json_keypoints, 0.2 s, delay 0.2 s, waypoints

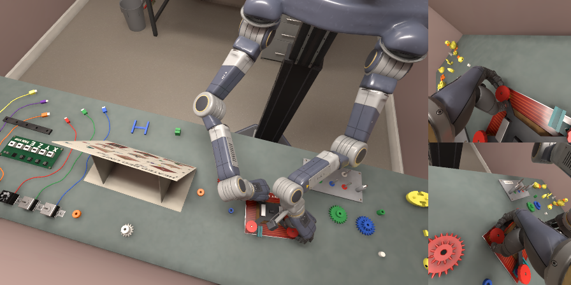R 497 -52 47, 0 0 -100, -59 81 0, 36, tips 15 21 124, 24 72 126, 7 73 125, -10 40 64, -21 39 58. L 587 123 46, 0 0 -100, -41 -91 0, 38, tips 15 -19 124, 24 -72 125, 6 -72 125, -10 -40 66, -21 -39 59. Base. Camera 789 -143 921, -45 -12 -88, -32 95 3
{"right": {"points": [496.8, -51.5, 166.5, 513.5, -74.5, 46.6, 480.3, -29.1, 46.5], "thumb": [14.8, 20.9, 124.4], "index": [23.7, 71.7, 125.8], "middle": [6.6, 72.8, 125.4], "ring": [-9.9, 40.4, 64.4], "little": [-21.4, 38.9, 58.1]}, "left": {"points": [587.8, 122.1, 166.2, 575.6, 96.3, 46.2, 599.3, 148.9, 46.3], "thumb": [15.4, -19.3, 124.2], "index": [23.7, -71.9, 125.2], "middle": [6.5, -72.3, 125.0], "ring": [-9.8, -39.9, 66.0], "little": [-21.4, -39.1, 59.2]}, "base": [0.0, 0.0, 0.000]}

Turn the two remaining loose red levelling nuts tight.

{"right": {"points": [496.9, -52.7, 165.8, 496.7, -73.2, 45.8, 498.0, -31.9, 45.8], "thumb": [16.8, 39.6, 120.3], "index": [22.8, 61.7, 123.6], "middle": [6.4, 62.8, 122.3], "ring": [-9.9, 40.4, 60.2], "little": [-20.2, 39.9, 53.9]}, "left": {"points": [587.1, 123.2, 166.4, 568.5, 113.4, 46.4, 605.1, 133.0, 46.3], "thumb": [15.7, -32.3, 122.2], "index": [22.7, -65.7, 124.1], "middle": [6.3, -67.0, 123.8], "ring": [-9.8, -39.8, 60.7], "little": [-20.0, -39.2, 55.1]}, "base": [-0.4, -0.8, 0.000]}
